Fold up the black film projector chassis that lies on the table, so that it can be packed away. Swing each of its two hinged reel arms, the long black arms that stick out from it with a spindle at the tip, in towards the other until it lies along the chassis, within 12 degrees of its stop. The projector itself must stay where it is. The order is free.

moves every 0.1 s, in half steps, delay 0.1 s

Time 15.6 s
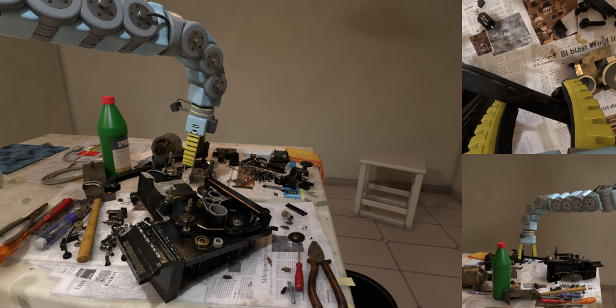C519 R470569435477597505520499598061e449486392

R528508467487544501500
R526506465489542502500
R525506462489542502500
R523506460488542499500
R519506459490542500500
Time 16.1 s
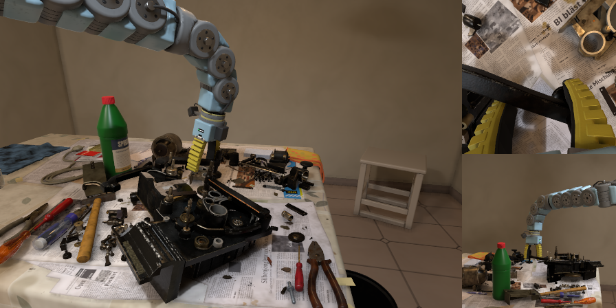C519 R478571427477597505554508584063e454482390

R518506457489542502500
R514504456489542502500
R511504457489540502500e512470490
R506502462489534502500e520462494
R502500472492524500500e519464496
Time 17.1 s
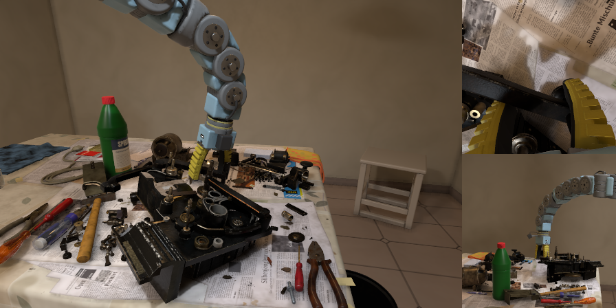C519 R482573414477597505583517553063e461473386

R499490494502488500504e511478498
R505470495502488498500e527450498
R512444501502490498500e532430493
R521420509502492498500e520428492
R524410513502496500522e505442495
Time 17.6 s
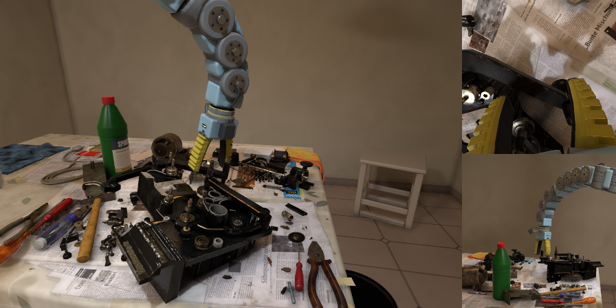C519 R484564413478597505578515561070e465464385

R525410526500500502500e500454508
R524418538
R523434546e492492529
R515456536e486522526
R505478524e488522516
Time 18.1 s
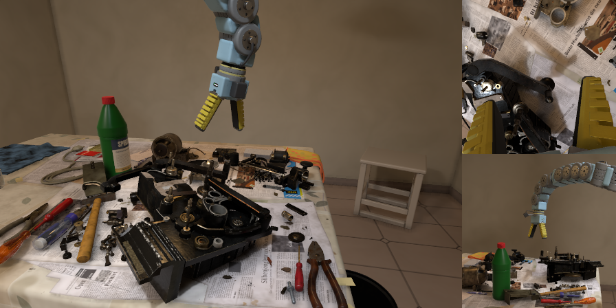C519 R490542422477597505577515562092e465452387

Re495510505
hold
hold
R500498502
hold
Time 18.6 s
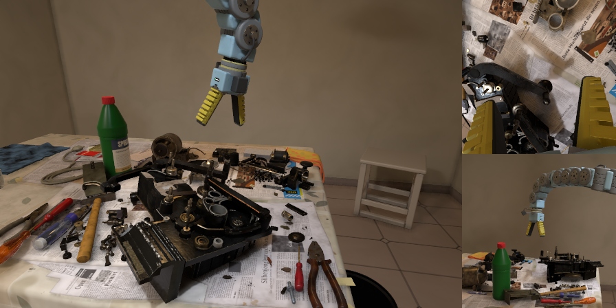C519 R491541424477597505577515562092e464455389

hold
hold
R500498502
hold
R500500500
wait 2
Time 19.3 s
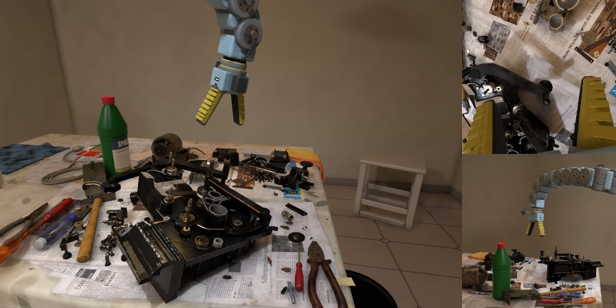C519 R491541424477597505577515562092e464455389

hold
hold
hold
hold
hold
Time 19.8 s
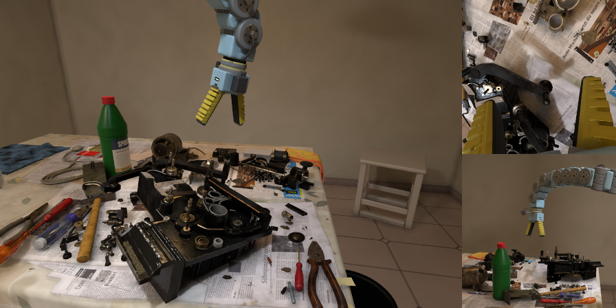C519 R491541424477597505577515562092e464455389

done
